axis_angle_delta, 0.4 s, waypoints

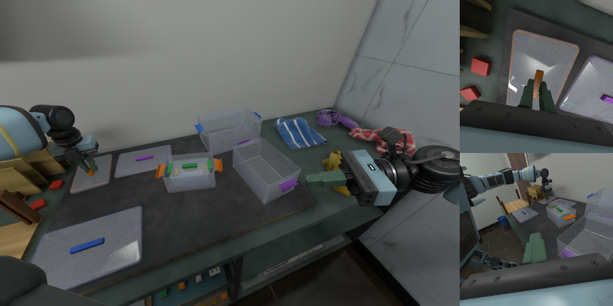R 479 -95 202, -13 95 -27, 99 13 0, 0. L 505 619 42, -1 0 -100, 62 -78 0, 12. Base. Camera 202 20 485, 74 18 -65, 24 -97 0

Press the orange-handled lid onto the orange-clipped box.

right position: 0.0 0.0 0.0
left position: 0.9 -5.3 3.5; rotation: 0.00 -0.01 1.00 10.9; gripper: 0.0
base: 0.0 0.0 0.0
